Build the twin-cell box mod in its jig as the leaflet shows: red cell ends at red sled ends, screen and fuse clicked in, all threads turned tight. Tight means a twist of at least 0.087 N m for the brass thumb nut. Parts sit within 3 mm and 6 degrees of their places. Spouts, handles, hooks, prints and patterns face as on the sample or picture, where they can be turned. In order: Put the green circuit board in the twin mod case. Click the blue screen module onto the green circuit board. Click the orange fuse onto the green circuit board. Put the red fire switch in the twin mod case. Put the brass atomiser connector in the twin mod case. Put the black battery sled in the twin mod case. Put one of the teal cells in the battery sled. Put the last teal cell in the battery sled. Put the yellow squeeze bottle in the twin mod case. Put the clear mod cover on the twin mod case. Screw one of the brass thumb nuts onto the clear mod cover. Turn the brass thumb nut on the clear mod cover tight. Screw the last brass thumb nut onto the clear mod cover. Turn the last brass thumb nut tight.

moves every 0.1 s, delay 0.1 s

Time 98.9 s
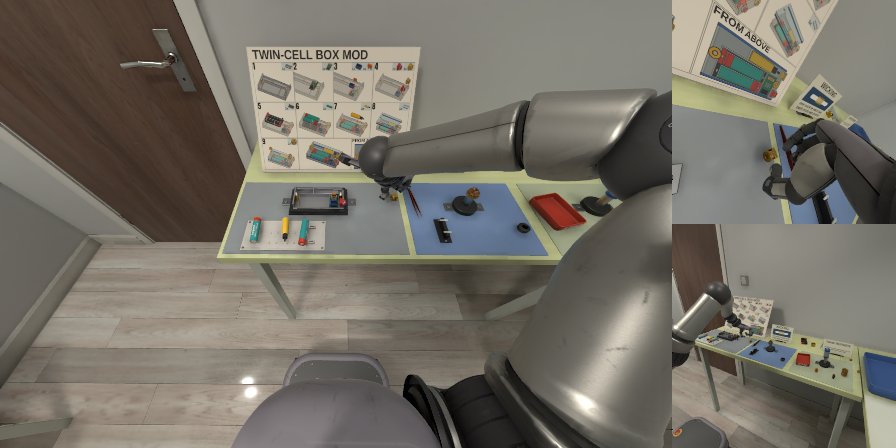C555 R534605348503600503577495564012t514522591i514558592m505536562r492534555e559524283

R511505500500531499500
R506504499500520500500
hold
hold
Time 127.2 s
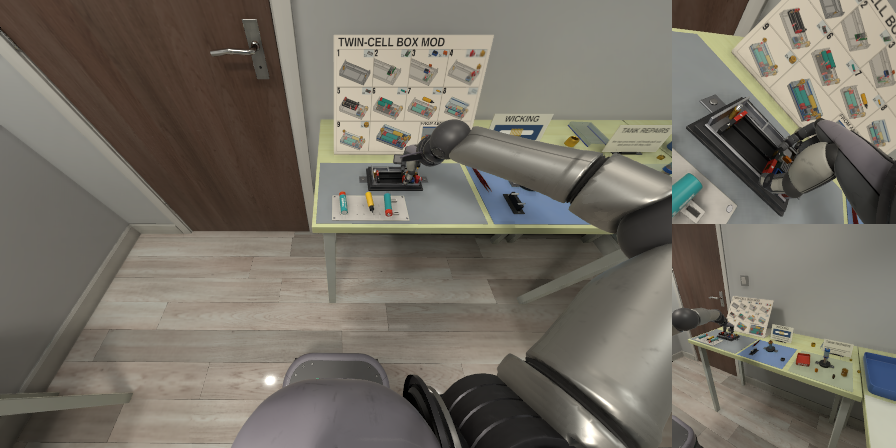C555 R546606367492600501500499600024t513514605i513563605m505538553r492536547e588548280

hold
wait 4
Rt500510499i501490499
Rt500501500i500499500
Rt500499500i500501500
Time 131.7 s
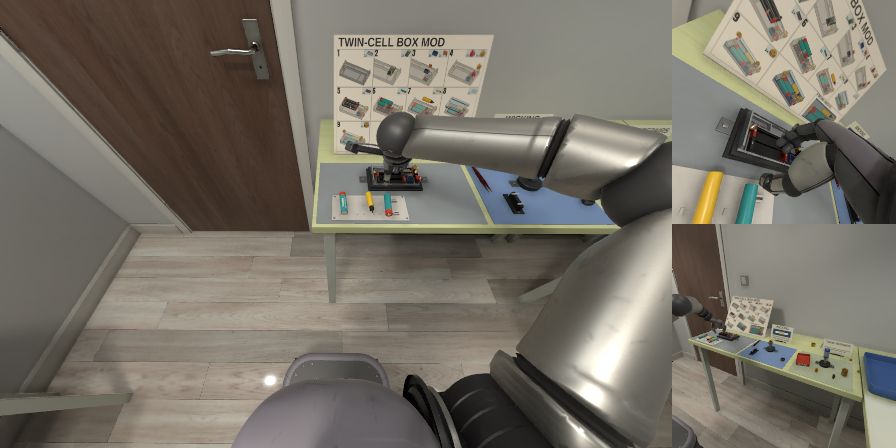C555 R531599357501600501552499585036t513515605i520564605m505564606r492534556e572536285

R458503476501541499500t500501500i500498500m500498500e444495520
R458505476501541499500t501508498i500493499m500493498r500500499e444501519
R458507476501541499500t500501500i500499500m500499500r499500500e445507517
R461509478500538499500t500507499i500496499m500496499r500500499e449510514
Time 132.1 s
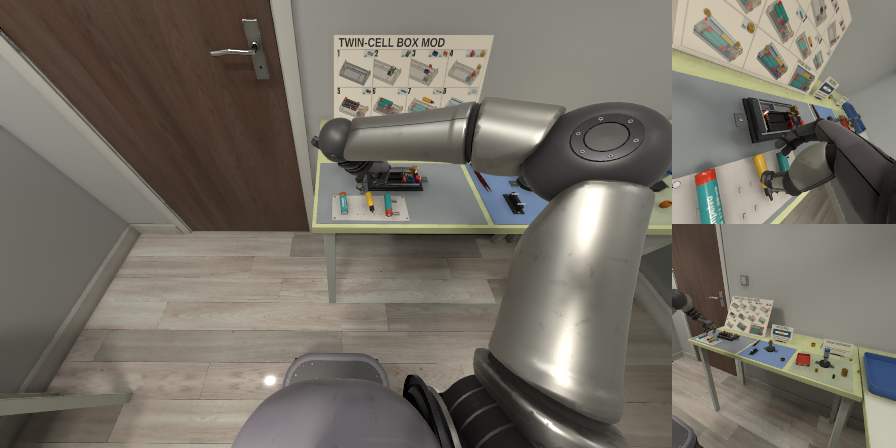C555 R517600349502600502586497550029t513518604i520560605m505560605r492534555e553533292

R467509481500532499500t499498501i500501501m500501501r500500501e455507508
R477506486500522500500e466503503
R488503492501512500500i500501500e480500500
R496500497500505500500t500499500
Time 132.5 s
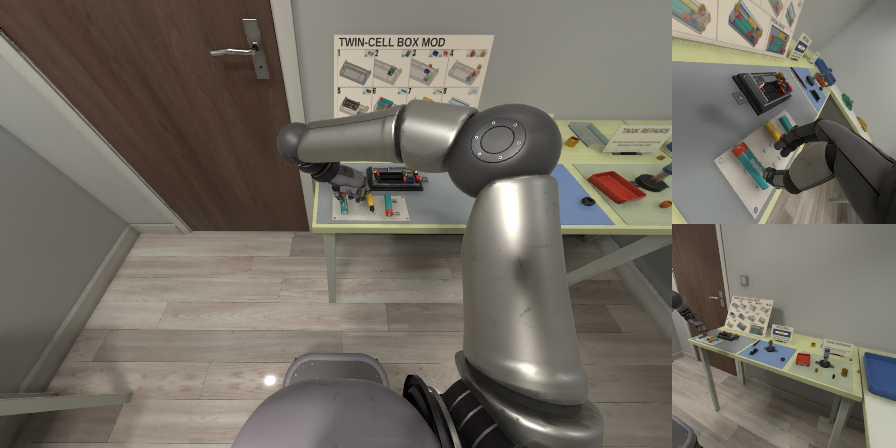C555 R506603342504600501599496513026t512520604i520559606m505559605r491534556e537535296

hold
hold
R499500499
hold
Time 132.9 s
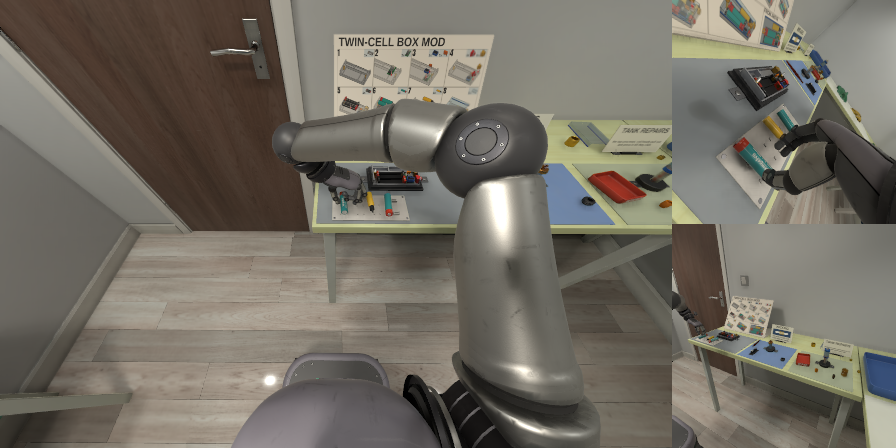C555 R505603341504600500600496508027t512519604i520559605m505560606r491534556e535535296

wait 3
R501499500
hold
hold
R500500500
hold
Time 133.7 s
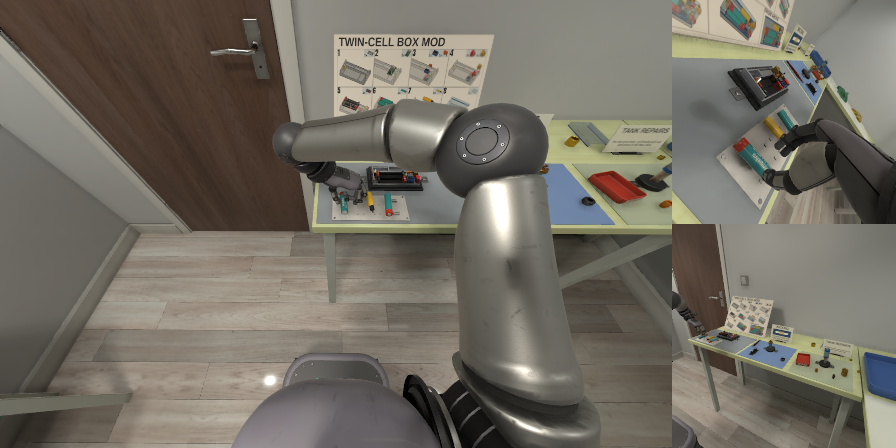C555 R505604341504600500600496508027t512519604i520559605m505560606r491534556e536535296

hold
R497503504500501500500e493500500
R495506509500502500500e486503501
R495510511e484506502
R496513509501502500500
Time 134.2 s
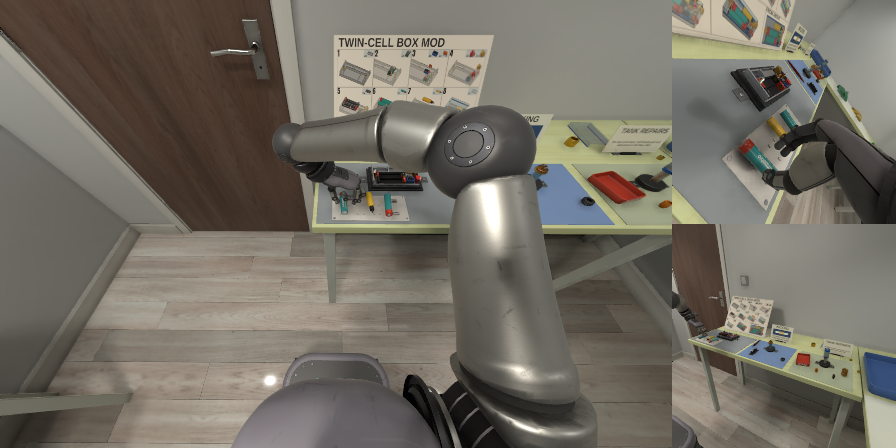C555 R504605343504600500600496507027t512519604i520559605m505560606r491534556e533536296

R498513505
R499512502
hold
R500503500
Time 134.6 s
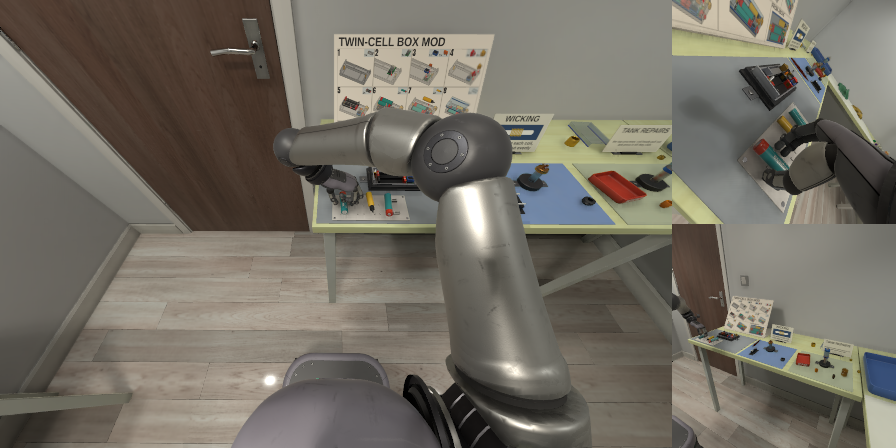C555 R504609345504600501600496506027t512519604i520559605m505560606r491534556e530538297

hold
hold
Rt500505500i500496500m500494500
hold
Rt500505500i500496500m500494499
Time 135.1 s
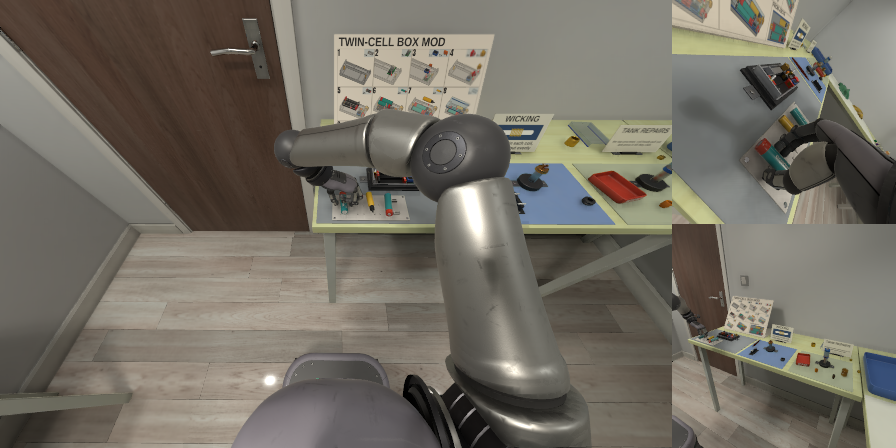C555 R504610345504600501600496506024t512521605i520557605m505557606r491534556e530539297

Rt500505500i500496500m500494499
Rt500504500i500496500m500494500
Rt500502500i500496500m501500500
Ri500499500m500499499
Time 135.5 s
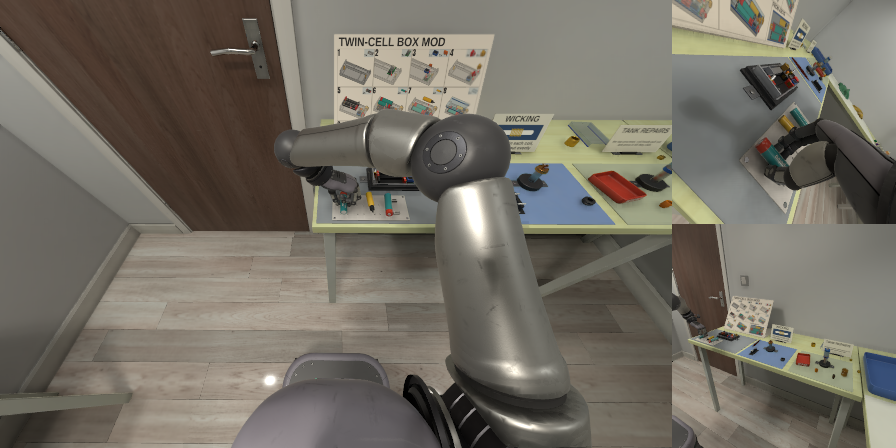C555 R504610345504600501600496506015t512524605i520553605m505552606r491534556e530539297

Rt501508498i500498499m500497498r500500499
Rt501513496i499496498m499493497r500500497
Rt502515495i499494498m499492497
hold
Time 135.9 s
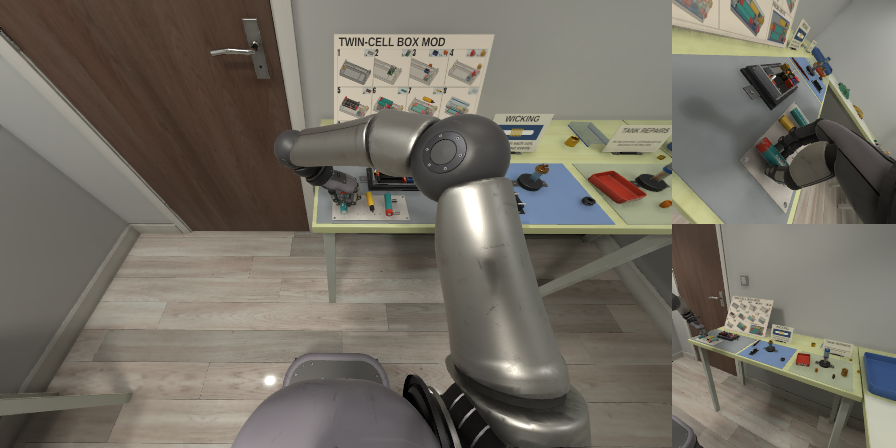C555 R504610345504600501600496506014t513526604i520553605m505552605r491534554e530539297

Rt501514496i499493498r500500498
Rt501513496r500500498
Rr500500498
hold
Rr500500498
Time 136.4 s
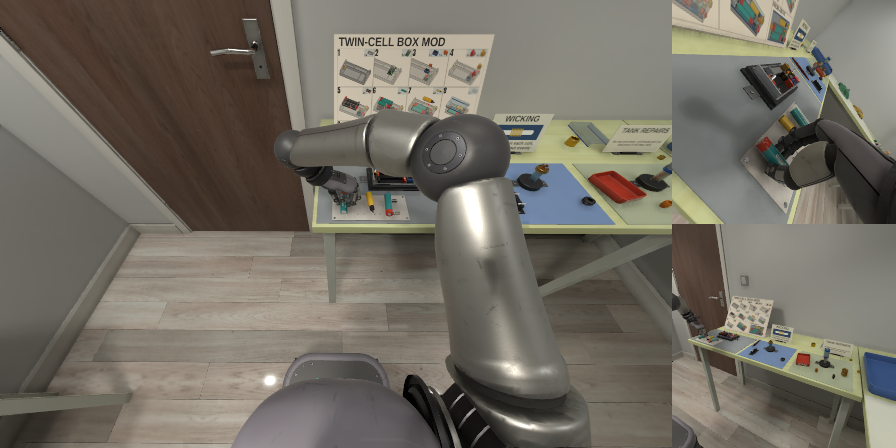C555 R504610345504600501600496506013t513526604i520553605m505552605r491534551e530539297

R500496499
R500490499
R503483502500495499500t500513496r500501498
R510478508499486499500
R519478515499475498500e523484492
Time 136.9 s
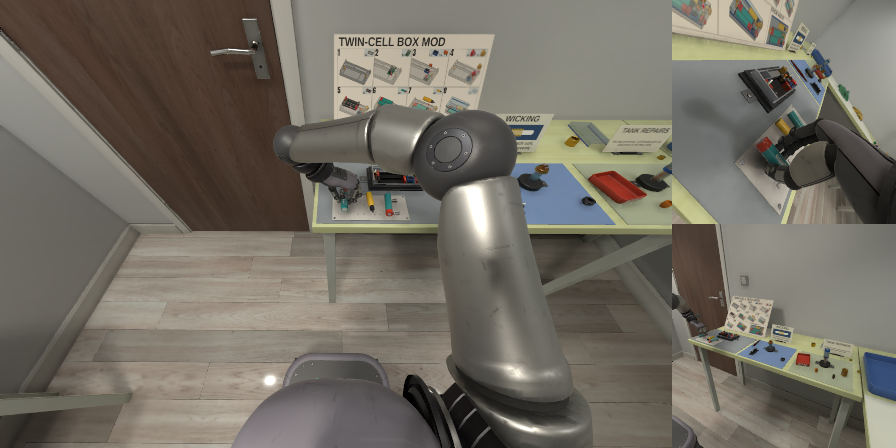C555 R504606346504600501600496508013t513526604i520553605m505552605r491534549e530537296

R527481520499466497500e533483491
R530486522500460497500r500501499e540484490
R532490523501458496500e543486488
R532493522501457496500e546490486
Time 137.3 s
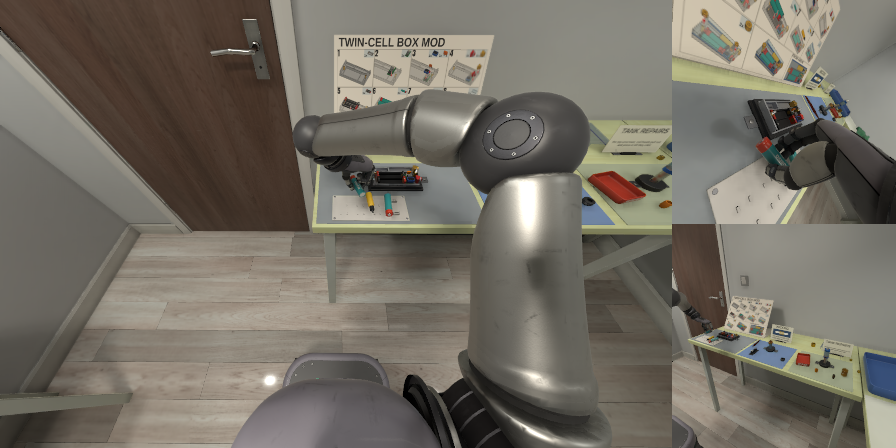C555 R513601353507600502588493547013t512526604i520553605m505552605r491535548e540532293

R532496522501457496500e548495485
R533497521501457496500e550499484
R532498521502458497500e552504484
R532499520503458497500e552509483
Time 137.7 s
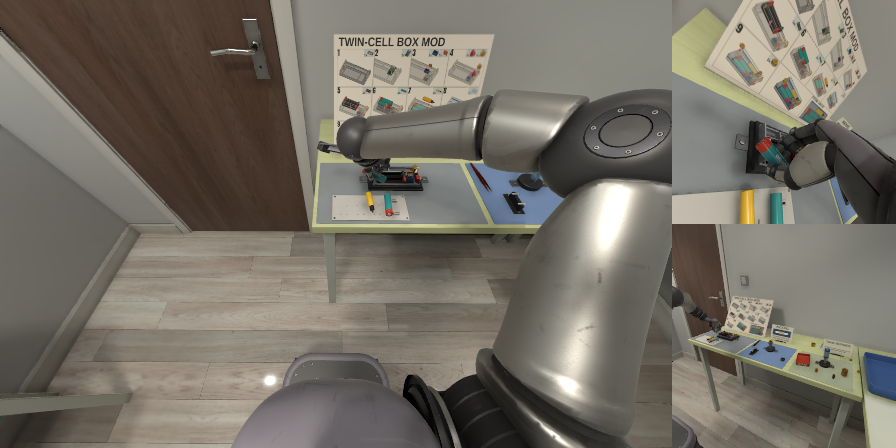C555 R524599361509599507554489584013t512526604i520553605m505552605r491536547e556529289

R531499520503458497500e550514483
R527503517503463497500
R519509513503473498500
R511512507502484499500
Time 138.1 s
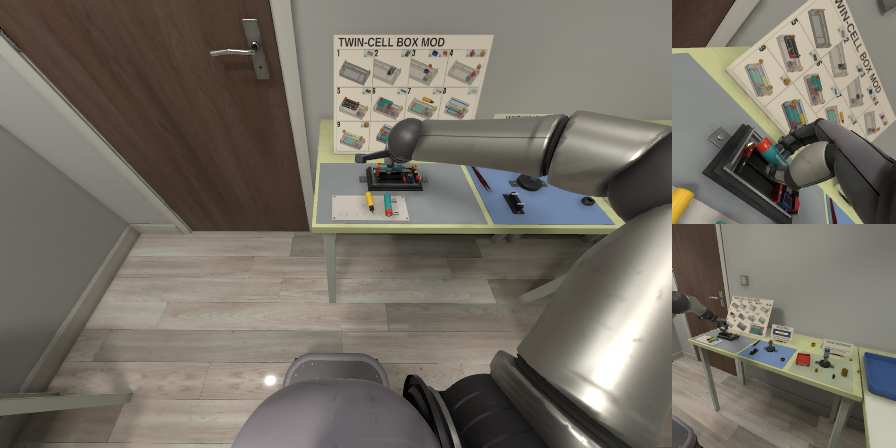C555 R535600368507599514509485598013t512526604i520553605m505552605r491536547e573533283

R504508503501492500500
hold
hold
hold
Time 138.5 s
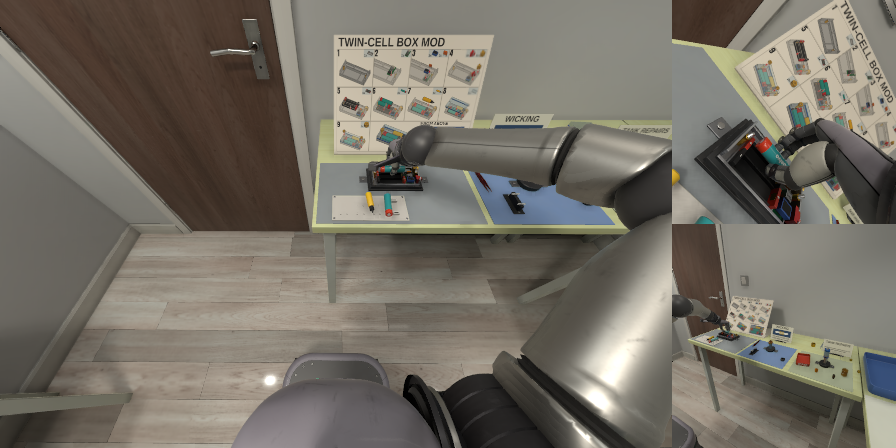C555 R537603369506599516499484599013t512526604i520553605m505552605r491536547e577536282

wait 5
R498499499
hold
hold
hold
R498501499500496499500
R498503499500493498500
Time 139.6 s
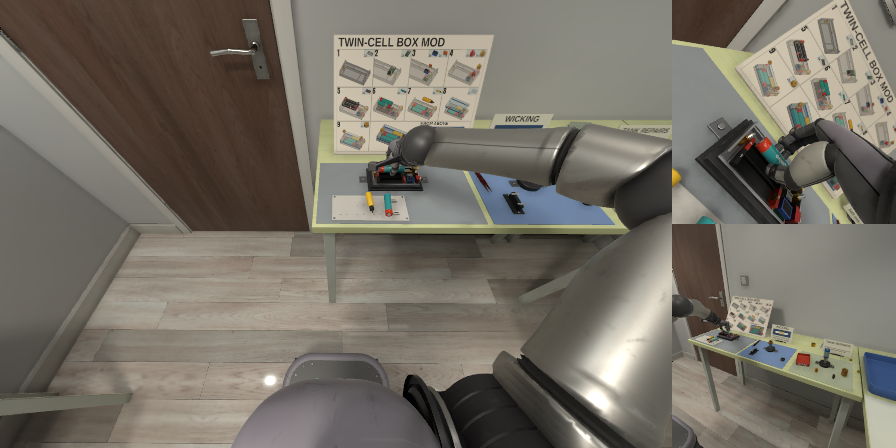C555 R536603369505599516499484599013t512526604i520553605m505552605r491536547e577536282

R498504499
R498504499
R497502499500499500500
R497502499
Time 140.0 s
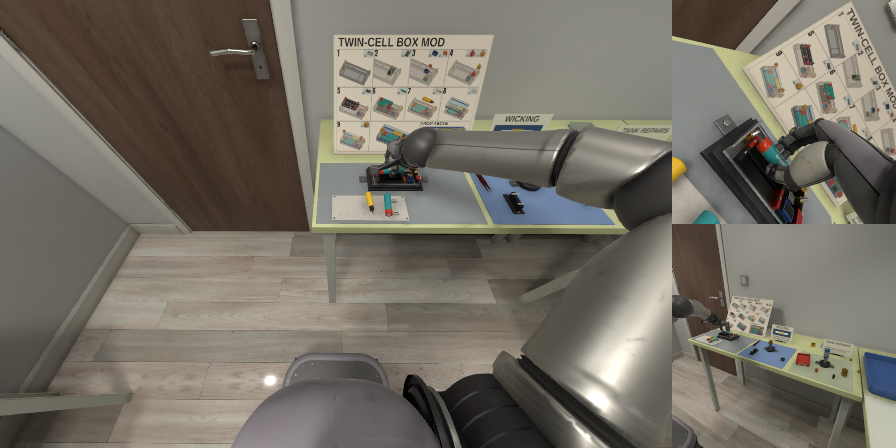C555 R536604369506598516493484598013t512526604i520553605m505552605r491536547e577537282

R497501500500499503500
R498502500500500505500
R499502500500500505500
R499504499500500504500
